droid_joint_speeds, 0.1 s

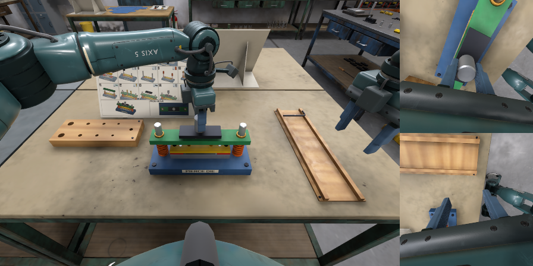R joints 102 71 -84 113 -79 104 -61, 388 -331 212, -1 0 -100, -97 -26 1, 62. L joints 99 10 -95 77 -81 89 168, 497 -1 158, 1 0 -100, -98 -20 -1, 31. Torso joints 365. Base. Head 0 43. Camera 112 0 478, 73 0 -68, 0 -100 0

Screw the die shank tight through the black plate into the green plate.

[0.00, 0.00, 0.00, 0.00, 0.00, 0.00, 0.00, 0.44, -0.01, -0.01, 0.01, -0.01, 0.00, 0.01, -0.17, 1.00, 0.000, 0.000, 0.000, 0.00, 0.00, 0.00]
